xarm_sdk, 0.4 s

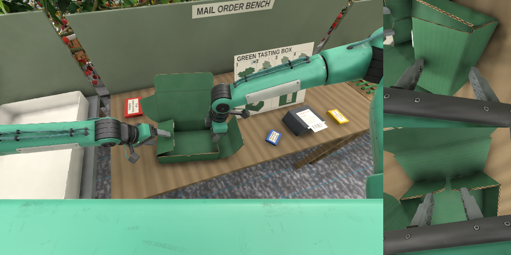R 478 -96 83, 1 -1 -100, -100 -9 -1, 46. L 450 130 89, 33 -60 -73, -6 76 -65, 78. Base. Head 0 55. Camera 124 2 637, 57 0 -82, 0 -100 0
right.set_servo_cartesian([477.6, -95.7, 83.1, -179.6, -0.4, -85.0])
right.set_gripper_position(353)
left.set_servo_cartesian([450.4, 130.2, 89.2, -138.5, 12.3, -165.0])
left.set_gripper_position(603)
base.move(0.0, 0.0, 0.0)
head.move(0.0, 55.0)

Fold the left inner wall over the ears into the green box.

right.set_servo_cartesian([477.2, -97.5, 71.5, -180.0, -0.3, -85.1])
right.set_gripper_position(375)
left.set_servo_cartesian([452.1, 119.7, 78.1, -155.1, 18.0, -167.5])
left.set_gripper_position(510)
base.move(0.0, -0.1, 0.0)
